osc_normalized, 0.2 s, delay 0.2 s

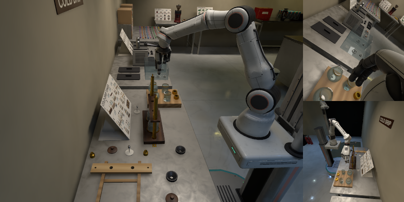R 478 -545 329, 0 1 -100, -6 -100 -1, 72, tips 21 20 176, 34 113 178, 9 113 178, -14 57 93, -30 55 85. Base. Camera 618 702 840, -7 -85 -53, -100 6 3

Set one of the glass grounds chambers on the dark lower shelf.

[-0.096, -0.202, -0.179, 0.006, 0.001, -0.205, -0.05, 0.000, 0.000, 0.000, 0.000, 0.000, 0.000, 0.000, 0.000, 0.000, 0.000, 0.000, 0.000, 0.000, 0.000, 0.000, 0.000, 0.000, 0.000]
